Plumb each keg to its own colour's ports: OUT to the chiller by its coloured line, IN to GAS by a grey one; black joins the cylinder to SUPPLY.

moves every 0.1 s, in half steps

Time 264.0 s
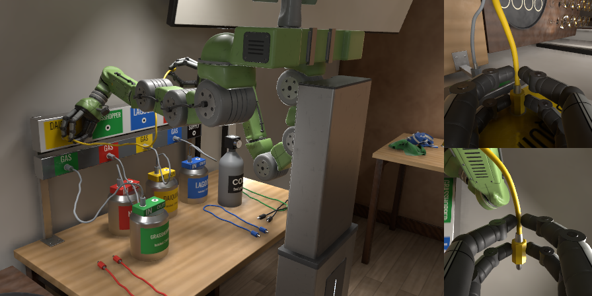C517 R459544619401486506514401493002t518492647i518511648m482515646r482487646e547619587 L376598586455571446452430447003t519507647i518489648m482486646r482514646e451556559

L502498501t500480490i500530484m500525488r500475488
L504498498499502502500t500482491i500528485m500524489r500476489
L504498498t500492494i500517491m500514493r500486493
Lt500506498i500500497m500501498r500500498
L504498498t500512500i500491499m500494500r500506500
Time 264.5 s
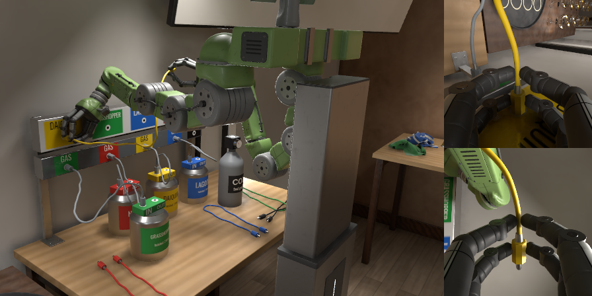C517 R458544620401486506514401494002t518492647i518511648m482515646r482487646e547619587 L377599586455571446453430447004t519509646i518490647m482486646r482515646e452559558

Lt500513501i500489500m500493500r500506500
Li500490501m500493501r500505501
Lt500503500i500496500m500497500r500502500
hold
Lt500499500i500501500m500501500
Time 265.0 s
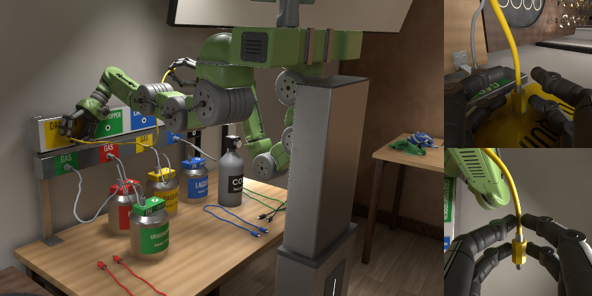C517 R459544620401486506514401494002t518492647i518511648m482515646r482487646e547619587 L377598586455571446452429447027t519521646i518479646m482479646r482521646e452559558

hold
hold
hold
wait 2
L506498494
Ri500472485
